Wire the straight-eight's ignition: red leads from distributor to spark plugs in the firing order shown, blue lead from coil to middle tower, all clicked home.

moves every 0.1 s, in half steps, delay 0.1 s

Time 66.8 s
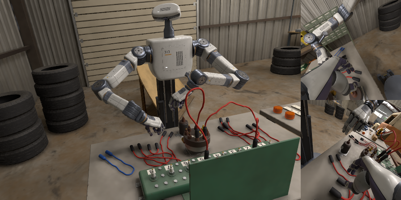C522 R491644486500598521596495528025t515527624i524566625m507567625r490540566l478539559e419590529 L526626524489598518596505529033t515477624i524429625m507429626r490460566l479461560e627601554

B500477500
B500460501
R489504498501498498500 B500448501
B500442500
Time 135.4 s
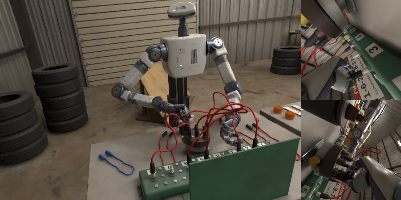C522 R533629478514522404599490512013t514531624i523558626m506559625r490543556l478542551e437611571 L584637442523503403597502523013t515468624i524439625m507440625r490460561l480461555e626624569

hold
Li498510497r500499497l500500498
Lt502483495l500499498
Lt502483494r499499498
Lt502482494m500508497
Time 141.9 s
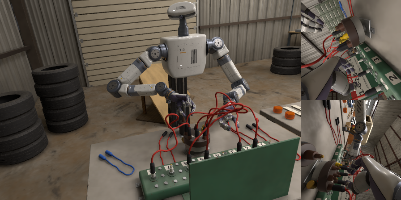C522 R538624496509555417598483499025t515527624i523567625m507567626r490540566l479540559e432601563 L588632468521528406597502523032t515477624i524430625m506430625r490460566l479461559e645625585

R525500532530504497500 L524486582511502499500
R523498531528506498500 L523474579517506499500
R525500530528506498500 L518460561527510497500e571450504
R525500530530506497500 L513448543535512496500
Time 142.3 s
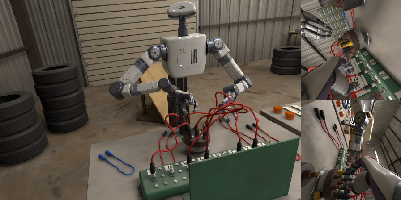C522 R542624502508570429598481492025t515527624i523567625m507567626r490540566l479540559e436604559 L592629484519536409598500520032t515477624i524430625m506430625r490460566l479461559e654623596

R525500530530506497500 L508446531541514496500
R523502528531506498500 L508448534544514496500
R525500530531506498500 L508454542544514496500
R525500530530506497500 L509458556542514495500
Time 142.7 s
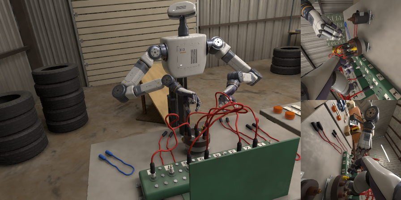C522 R547625508507582444597481485025t515527624i523567625m507567626r490540566l479540559e441608555 L594620491513557419599492511032t515477624i524430625m506430625r490460566l479461559e666610588

R523500531530506497500 L513466570542516495500
R523500531530506497500 L516472581544514496500
R523500531530506497500 L517480595544514496500
R525502530530506497500 L516488602544514496500
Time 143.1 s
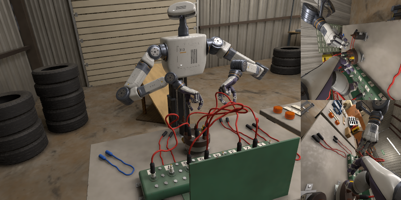C522 R552625515507592461596483477025t515527624i523567625m507567626r490540566l479540559e448611551 L597615506509577437599487499032t515477624i524430625m506430625r490460566l479461559e673599584

R523502528530504497500 L518498601544514496500
R525502530530504497500 L517506592544514496500
R523502528528506498500 L515512577542514495500
R523502528528506498500 L511516563544514496500
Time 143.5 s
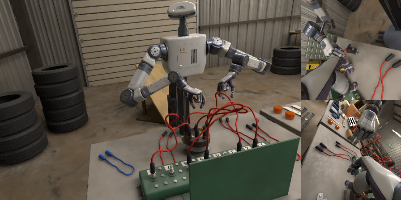C522 R557626521509597478595485471025t515527624i523567625m507567626r490540566l479540559e454615549 L600615526507591459598485485032t515477624i524430625m506430625r490460566l479461559e679592587

R523502528530506497500 L509520550544514496500
R523502528530506497500 L505524542544514496500
R523504528530506497500 L505526534542514495500
R523504528530506497500 L505528528542514495500
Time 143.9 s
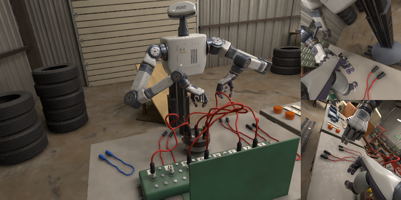C522 R562626528511599499593490464025t515527624i523567625m507567626r490540566l479540559e462619547 L602620537509599488595488471032t515477624i524430625m506430625r490460566l479460559e678591584

R522504527527506497500 L504530522541512496500
R519502524524504497500 L503530518539512495500
R514502518517502499500 L501524511531510495500
R508500512511502499500 L500518506521508497500
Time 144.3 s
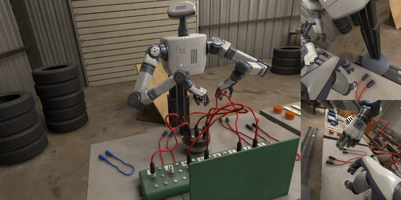C522 R565627533513598513592493460025t515527624i523567625m507567626r490540566l479540559e465621548 L603625542512599510592493462032t515477624i524430625m506430625r490460566l479460559e675593580

R503500505 L500510503511504499500
hold
hold
hold
B500499500
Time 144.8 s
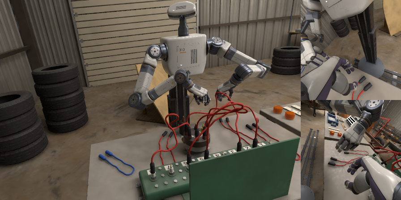C522 R566627534513598517591495459025t515527624i523567625m507567626r490540566l479540559e467621548 L603627543513598517591495459032t515477624i524430625m506430625r490460566l479460559e672595578

B500493499
B500481496
B500467493
B500454490
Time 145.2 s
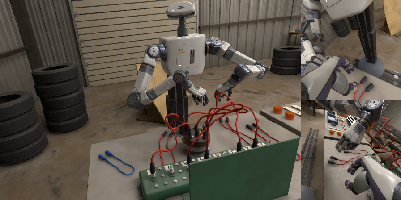C522 R562627533513598516591495459025t515527624i523567625m507567626r490540566l479540559e463621547 L600627541513598517591495458032t515477624i524430625m506430625r490460566l479460559e669595577

R488500495501500498500 B501445487
B501438486
B501434485
B503435486
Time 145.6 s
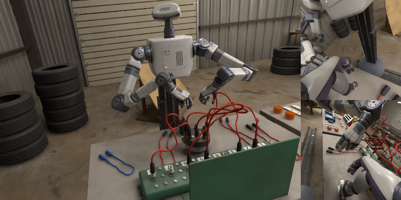C522 R531627525514598516589495455025t515527624i523567625m507567626r490540566l479540559e432621545 L569627533514598516589495454032t515477624i524430625m506430625r490460566l479460559e640595565

R500500503 B504438486
B503445488
B503454490
B503465492
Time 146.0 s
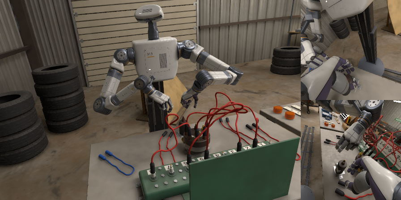C522 R504627519515598516587494452025t515527624i523567625m507567626r490540566l479540559e407621542 L542627525515598516587495451032t515477624i524430625m506430625r490460566l479460559e615595555

B502478495
hold
hold
hold
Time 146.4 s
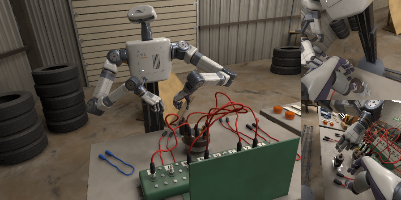C522 R498627518515598516587494451025t515527624i523567625m507567626r490540566l479540559e401621542 L536627523515598516587494450032t515477624i524430625m506430625r490460566l479460559e609595552

R504500501
hold
hold
hold
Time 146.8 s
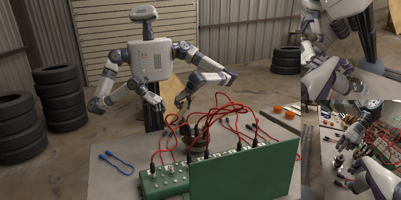C522 R499627518515598516587495451025t515527624i523567625m507567626r490540566l479540559e401621542 L537627524515598516587495451032t515477624i524430625m506430625r490460566l479460559e609595552

hold
hold
hold
hold
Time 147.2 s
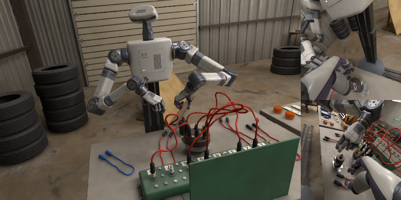C522 R499627518515598516587495451025t515527624i523567625m507567626r490540566l479540559e401621542 L537627524515598516587495451032t515477624i524430625m506430625r490460566l479460559e609595552

R498502499t500498500i500502500m500502500 L498500499
R501512496t500496500i500504500m500503500 L499502492500498500500
R504526490 L497506482500496500500
R503550479500502500500 L493514462500494500500
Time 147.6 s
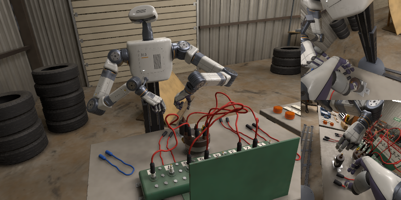C522 R499628518515598516587495451030t515525624i523569625m507569626r490540566l479540559e401622542 L537627523515598516587495451032t515477624i524430625m506430625r490460566l479460559e609595552

R502570470 L489522445500492500500
R501584469500502500500 L486532429501492498500
R503586473500502500500 L485538423501490498500
R502578483 L485538426500492500500
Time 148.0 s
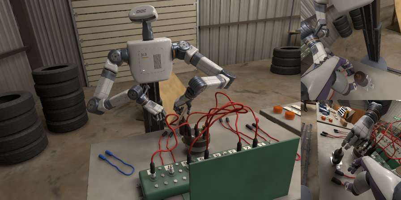C522 R500643512515598516586495450032t515523624i523571625m507570626r490540566l479540559e400623547 L534633510514597518590495456032t515477624i524430625m506430625r490460566l479460559e602597546

R501566490 L489534437500492500500
R501550496 L493526454
R500538497 L495518469
R500520500
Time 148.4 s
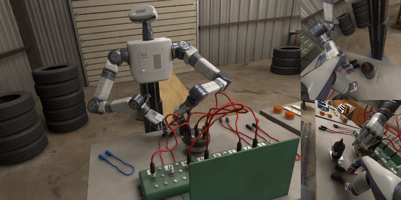C522 R500653511515598516586495450032t515523624i523571625m507570626r490540566l479540559e399625550 L532638501514597519591495459032t515477624i524430625m506430625r490460566l479460559e597598542

L498502496
L500500500
hold
R500500500
R502504504t500504500i500499500m500497499
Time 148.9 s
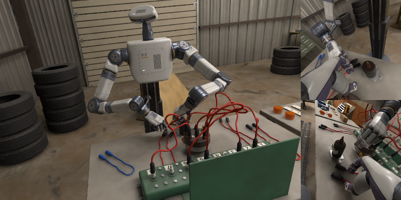C522 R500655511515598515586495450032t515523624i523571625m507570626r490540566l479540559e399625551 L532638500514597518591495459032t515477624i524430625m506430625r490460566l479460559e596598541

R505512512500502500500t501515497i500493499m499492498r500500498l500500499
R511520523t500506499i500497500m500496499r500500499l500499500
R515530532500502500500t501516495i499491498m499492497r500501498l501500498
R513536530t499493502i500502501m500504501r500500501l501500501
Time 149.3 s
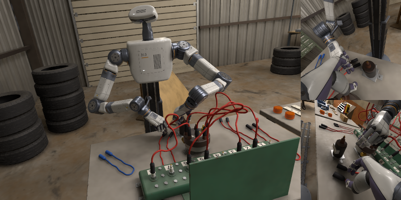C522 R501658514515598515586495449018t516533622i523566625m506564624r490540565l478539559e400627554 L532638500514597518591495459032t515477624i524430625m506430625r490460566l479460559e596598541

R507536519
R502532507
R500528500t500495501
R500518497
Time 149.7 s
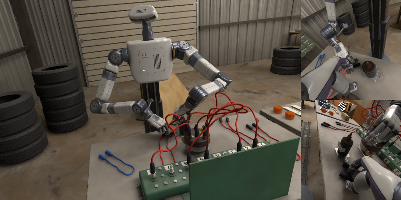C522 R503663517515598515586495449025t515527624i523568626m506568625r490540566l479539559e401628557 L532638500514597518591495459032t515477624i524430625m506430625r490460566l479460559e596598541

R500510500
hold
hold
R501502498t500505500i500494500m500495500
R503502497
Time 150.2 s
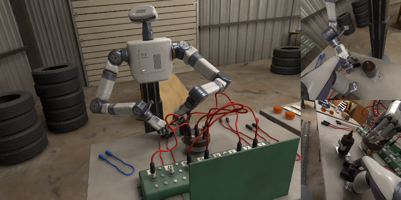C522 R503666517515598515586495449027t515526624i523568626m506568625r490540566l479539559e401628557 L532638500514597518591495459032t515477624i524430625m506430625r490460566l479460559e596598541

Rt500506500i500493500m500495500
Rt500505500i500493499m500495500
Rt500505500i500495499m500495500
Rt500500499i500499499m500495500
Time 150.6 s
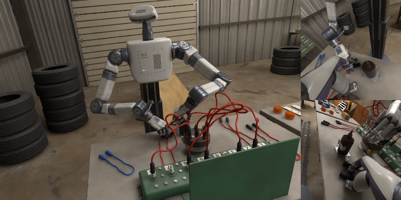C522 R503665517515598515586495449017t515530625i524561626m506562625r490540566l479539559e401628557 L532638500514597518591495459032t515477624i524430625m506430625r490460566l479460559e596598541

Rt500505498i500497499m500499499
Rt501512496i499494498m500497498r500500498l500500498
Rt502519495i499491498m500495497r500500497
R500502500t502519494i498491497m500493497l500500497
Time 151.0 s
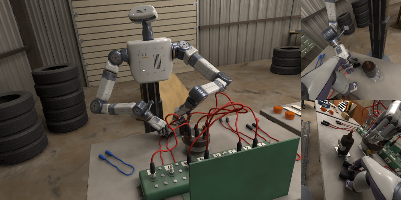C522 R503666516515598515586495449015t515530624i524560625m506561625r490540566l479539559e401628557 L532638500514597518591495459032t515477624i524430625m506430625r490460566l479460559e596598541

Ri498490497r500500497
Rt502517495r500500497l501501498
Rr500500497l501501498
R500494500r500500497l501501498
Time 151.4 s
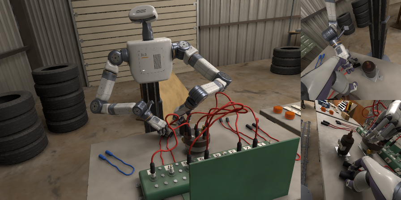C522 R503666516515598515586495449013t515532624i524560626m507561625r490540561l479540555e401628557 L532638500514597518591495459032t515477624i524430625m506430625r490460566l479460559e596598541

R500480500l500500498
R489464504498496496500t502515495i498491497m499494497r500501497l500500498
R469452510495490488500t502512497i499493498m499495498l500500498
R447458517492484479500 L490504502
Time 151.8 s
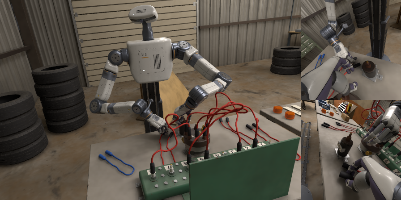C522 R502661517516598515586493450014t515532624i524560626m506561625r491540558l479540553e400628556 L532638500514597518591495459032t515477624i524430625m506430625r490460566l479460559e596598541

R433474524488478474500r499501499l500501498 L475510507
R427490526488476471500t502514496i498492497m500494498r499501499 L450522514497500500500
R428498524490476472500t502516495i498491497m500493497 L422536522496502502500
R437500520491480476500t502517494i498490496m500492497r500501499 L408548526
